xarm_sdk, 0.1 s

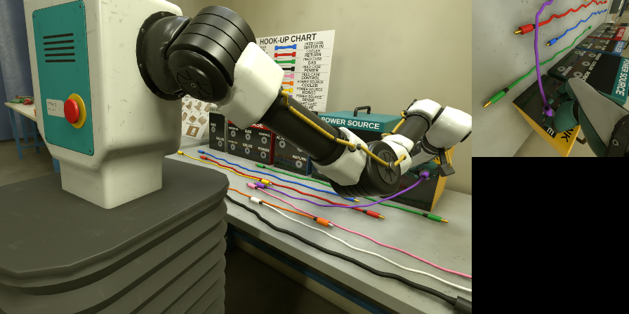R 650 -495 119, 68 -38 -62, 20 92 -34, 14, tips 16 27 124, 16 67 126, 7 44 69, -10 41 60, -22 40 54. Base. Camera -285 -423 377, 81 51 -28, 54 -84 3
arm.set_servo_cartesian([650.0, -494.7, 119.3, -151.2, 44.7, -171.0])
arm.set_gripper_position(123)
arm.move_thumb(16.3, 26.5, 124.3)
arm.move_index(15.5, 67.1, 125.8)
arm.move_middle(6.8, 43.7, 68.9)
arm.move_ring(-9.9, 41.5, 59.9)
arm.move_little(-21.7, 40.1, 54.4)
base.move(0.0, 0.0, 0.0)

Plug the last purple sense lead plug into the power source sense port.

arm.set_servo_cartesian([642.4, -490.2, 130.2, -151.3, 44.7, -171.6])
arm.set_gripper_position(119)
arm.move_thumb(15.1, 26.9, 124.4)
arm.move_index(15.3, 67.1, 125.8)
arm.move_middle(5.8, 43.7, 73.9)
arm.move_ring(-9.9, 40.5, 64.9)
arm.move_little(-20.7, 39.1, 58.4)
base.move(-0.2, 0.1, 0.0)
